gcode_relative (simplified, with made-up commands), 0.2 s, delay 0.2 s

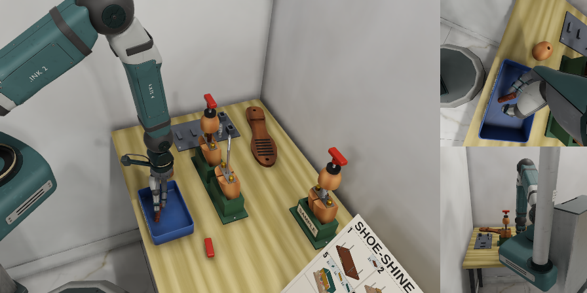R 329 -204 815, -54 -27 -80, 71 36 -60, 30, tips 15 25 124, 21 69 125, 4 69 126. Base. Camera -188 -633 1687, 65 31 -69, 46 -89 4

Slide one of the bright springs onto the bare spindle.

G91 G1 X20.4 Y4.8 Z12.1 A-1.0 B-1.9 C0.3 S30.0
